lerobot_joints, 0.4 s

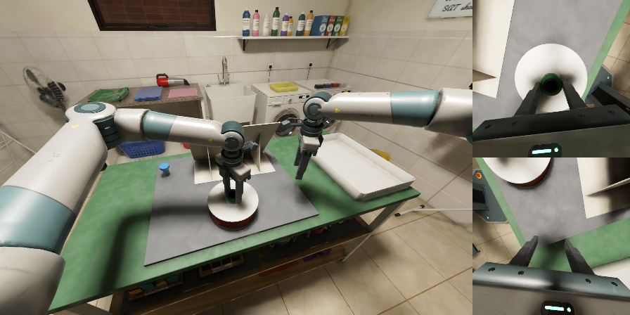R joints 108 35 -110 95 -76 79 -26, 640 -200 160, 0 0 -100, 99 -13 0, 70. L joints 96 24 -100 109 -87 81 -139, 541 54 100, 0 0 -100, -69 -72 0, 55. Torso joints 695. Base. Camera 143 7 593, 79 7 -61, 9 -100 0
{"right_j1.pos": 108.5, "right_j2.pos": 34.7, "right_j3.pos": -110.5, "right_j4.pos": 95.2, "right_j5.pos": -75.8, "right_j6.pos": 79.2, "right_j7.pos": -26.2, "right_grip.pos": 55, "left_j1.pos": 96.5, "left_j2.pos": 23.8, "left_j3.pos": -99.7, "left_j4.pos": 109.3, "left_j5.pos": -87.0, "left_j6.pos": 81.4, "left_j7.pos": -138.7, "left_grip.pos": 43, "t1.pos": 694.9, "forward.pos": 0.0, "left.pos": 0.0, "turn_left.pos": 0.0}

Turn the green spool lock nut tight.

{"right_j1.pos": 108.5, "right_j2.pos": 34.7, "right_j3.pos": -110.5, "right_j4.pos": 95.3, "right_j5.pos": -75.8, "right_j6.pos": 79.2, "right_j7.pos": -26.2, "right_grip.pos": 55, "left_j1.pos": 96.4, "left_j2.pos": 23.9, "left_j3.pos": -99.8, "left_j4.pos": 109.4, "left_j5.pos": -87.0, "left_j6.pos": 81.4, "left_j7.pos": -139.7, "left_grip.pos": 53, "t1.pos": 694.8, "forward.pos": 0.0, "left.pos": -0.1, "turn_left.pos": 0.0}
